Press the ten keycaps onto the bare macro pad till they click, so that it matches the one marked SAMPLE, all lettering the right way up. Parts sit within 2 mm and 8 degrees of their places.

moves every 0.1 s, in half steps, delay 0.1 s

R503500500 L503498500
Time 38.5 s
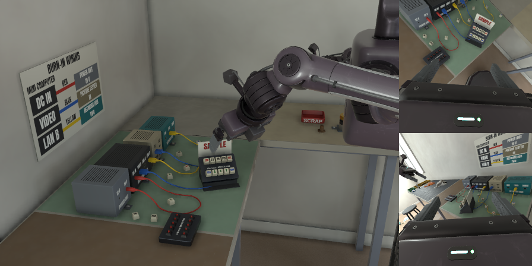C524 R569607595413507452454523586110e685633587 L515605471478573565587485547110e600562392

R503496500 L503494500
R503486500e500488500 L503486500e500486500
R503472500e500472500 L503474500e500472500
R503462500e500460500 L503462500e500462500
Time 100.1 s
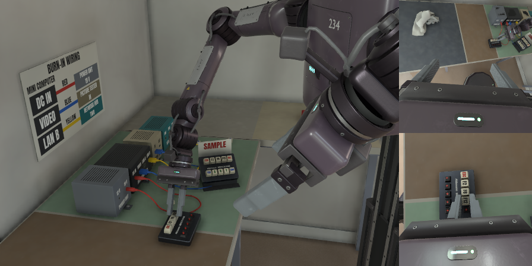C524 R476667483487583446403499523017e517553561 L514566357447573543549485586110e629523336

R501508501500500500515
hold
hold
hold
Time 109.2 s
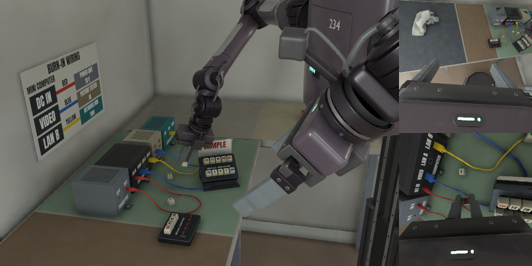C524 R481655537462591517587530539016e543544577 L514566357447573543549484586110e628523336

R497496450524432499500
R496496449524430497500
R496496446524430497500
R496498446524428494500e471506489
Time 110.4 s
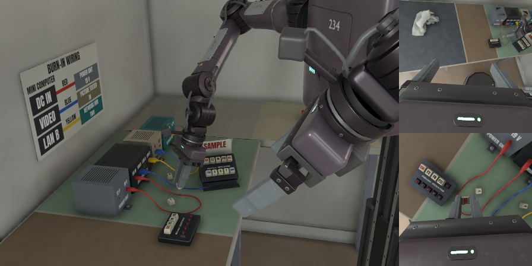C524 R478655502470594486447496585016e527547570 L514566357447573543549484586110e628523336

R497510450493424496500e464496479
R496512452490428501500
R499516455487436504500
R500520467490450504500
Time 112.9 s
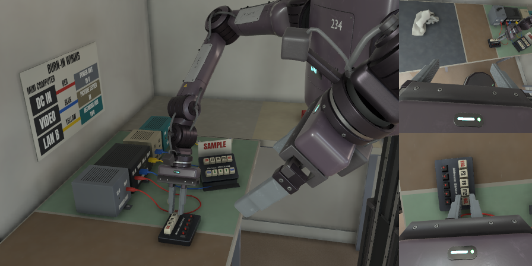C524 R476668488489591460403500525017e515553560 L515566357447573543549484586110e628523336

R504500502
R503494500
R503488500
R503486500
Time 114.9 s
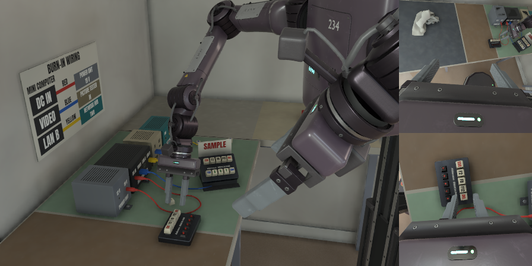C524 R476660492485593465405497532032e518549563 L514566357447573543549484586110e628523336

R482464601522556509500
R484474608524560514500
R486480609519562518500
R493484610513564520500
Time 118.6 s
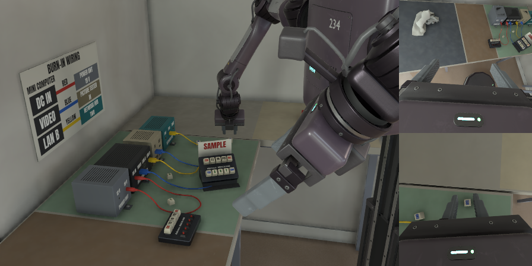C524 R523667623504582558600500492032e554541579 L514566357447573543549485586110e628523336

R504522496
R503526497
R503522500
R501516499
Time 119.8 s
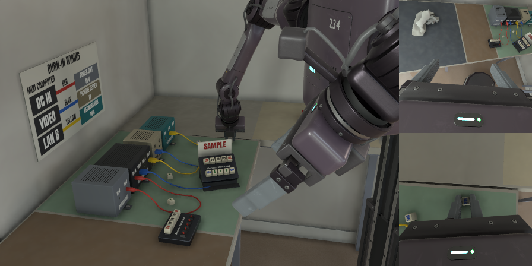C524 R524673622505581558600500491017e547545577 L514566357447573543549485586110e628523336

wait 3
R501488499
R500472497
R491450487496494498500
R475436474493484496500
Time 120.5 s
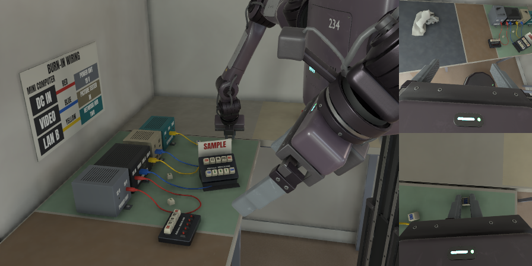C524 R523670622505581558600500491016e550543578 L514566357447573543549485586110e628523336

R455434452489470494500
R436442431486458494500
R428454420487450495500
R425464414490446498500
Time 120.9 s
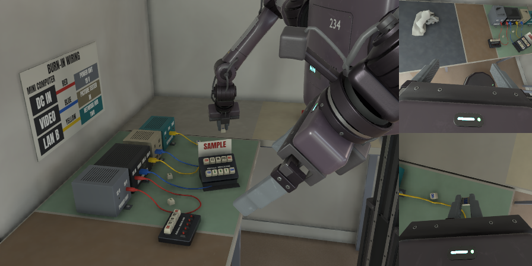C524 R514657612497586551599496513016e562537579 L514566357447573543549485586110e628523336

R429470410494444500500
R435476407500442500500
R438480405504442502500
R441484402507442502500
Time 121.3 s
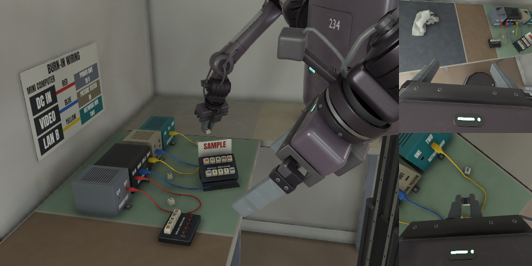C524 R498650592478588543585496553016e565534579 L514566357447573543549484586110e628523336

R445486401510442502500
R448488398513442499500
R454490395513442496500
R460494393513444496500
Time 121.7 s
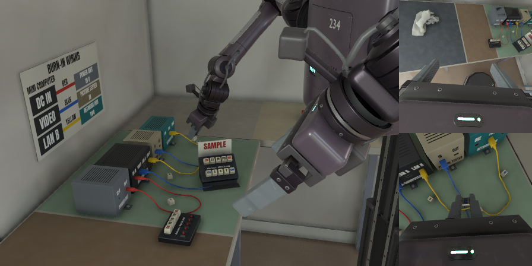C524 R487648573462585536559492581016e560535579 L514566357447573543549485586110e628523336

R465496390513444496500
R471496387512442492500
R476498386509442489500
R481500386507442488500
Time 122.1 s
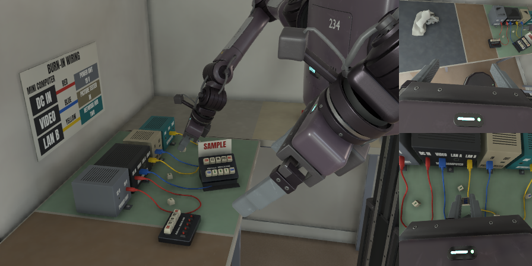C524 R478647549452584526519481596016e551540578 L514566357447573543549485586110e628523336

R487502386505440487500
R493504384500438486500
R500508383496438484500
R501508384492440486500e448524480
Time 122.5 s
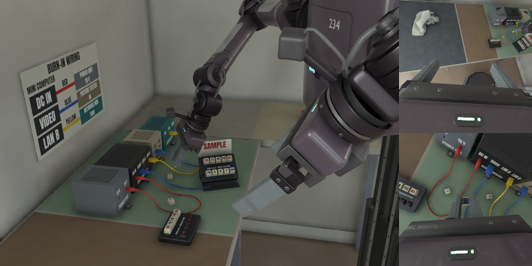C524 R474647520453588505467477592016e541546576 L514566357447573543549484586110e628523336

R507512384488440487500e448518480
R512514387483438488500e451518474
R518518387479438492500
R521522390475442496500
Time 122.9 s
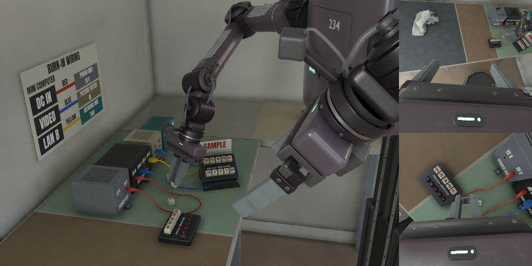C524 R476650495467592478427489567016e530551570 L514566357447573543549484586110e628523336

R525528398473446501500
R524534409473454503500
R519538436479468504500
R514536462487480504500
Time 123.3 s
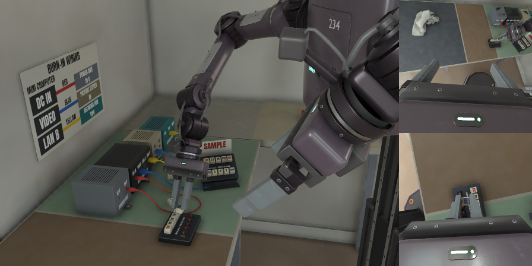C524 R480656472482585450406500533016e522558564 L514566357447573543549484586110e628523336

R508522485494492503500
hold
hold
hold
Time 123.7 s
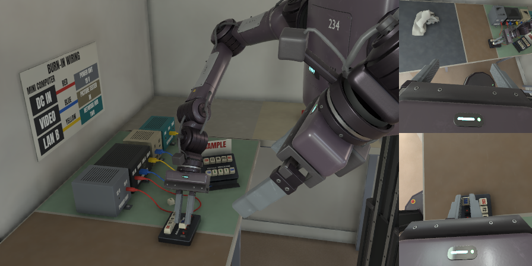C524 R482661466486582444403500524016e520562561 L514566357447573543549484586110e628523336

hold
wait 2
R501500504
hold
hold
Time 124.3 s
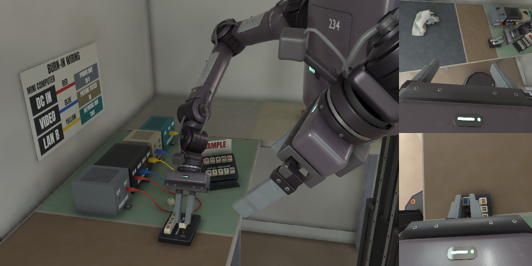C524 R482661467485582444403500525016e520562561 L514566357447573543549484586110e628523336

hold
R501510501497500500500
R503522503
R503522503
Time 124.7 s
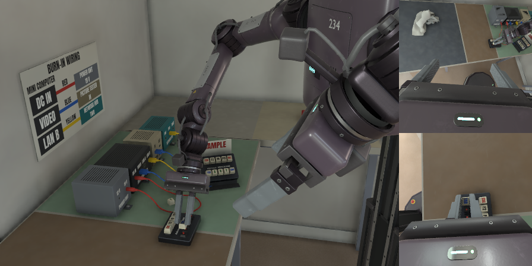C524 R482663467486581443403500525016e520562561 L514566357447573543549484586110e628523336

R501518501
R503512500
R501510501
R501512501
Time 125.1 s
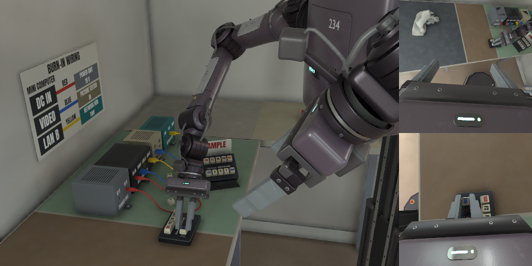C524 R482667467486581443403500525016e520564560 L514566357447573543549484586110e628523336

R501516501
R501520501
R501524501
R501526501
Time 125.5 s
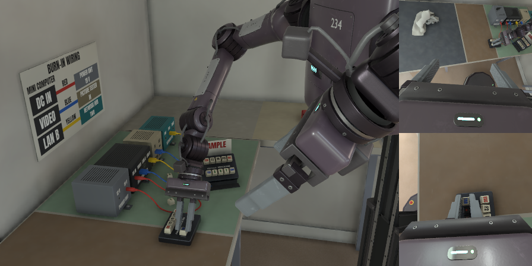C524 R482668467485580442403500525016e520565560 L515566357447573543549485586110e628523336

R500526503
hold
hold
R500514503
R500502503e493494498
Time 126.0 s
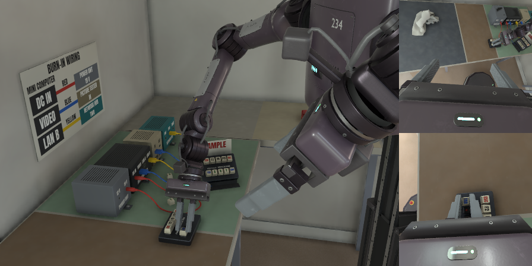C524 R482668467485580442403500525017e519565560 L515566357447573543549485586110e628523336

R500494503
R501490501
R501488501
hold
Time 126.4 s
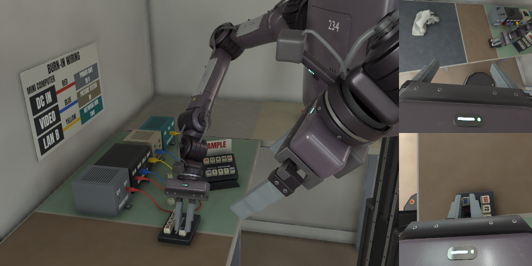C524 R482668467486581443403501525017e519564560 L513566356447573543549484586110e628523336

hold
hold
hold
R500502500
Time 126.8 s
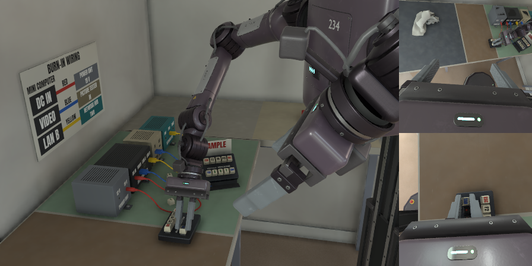C524 R482667467486581443403500525017e519564560 L514566357447573543549485586110e628523336

R501508501500500500515
hold
hold
R503500503
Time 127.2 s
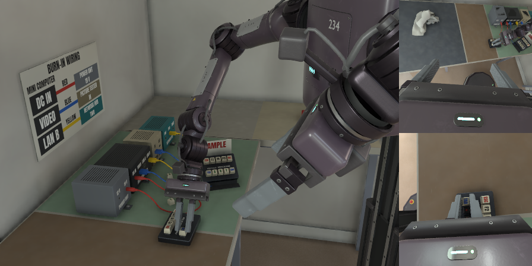C524 R482668467486581443403500525017e519564559 L514566357447573543549484586110e628523336

hold
hold
R501498501
R503486500
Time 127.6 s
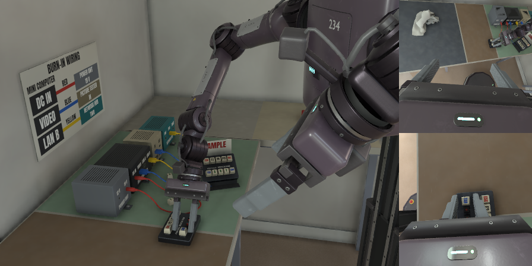C524 R482668467486581443403500525032e519564559 L514566357447573543549484586110e628523336

R500472506
R486468532
R468470563
R459476585500498500500
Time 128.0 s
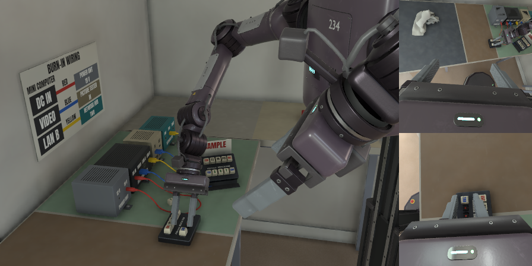C524 R481664468486581443403500525032e520561562 L514566357447573543549484586110e628523336

R456482599500496500500
R460488606500496500500
R467492611503496500500
R477494610
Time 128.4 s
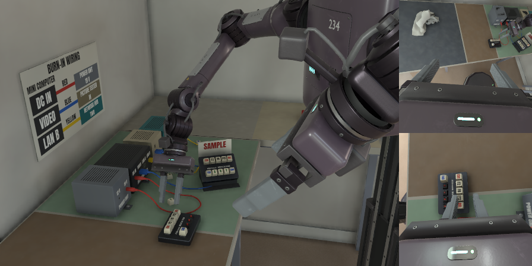C524 R471659490487581443403500523032e526555568 L514566357447573543549484586110e628523336

R485496610501498499500
R495496614501498499500
R505498613501496501500
R517500612501496501500
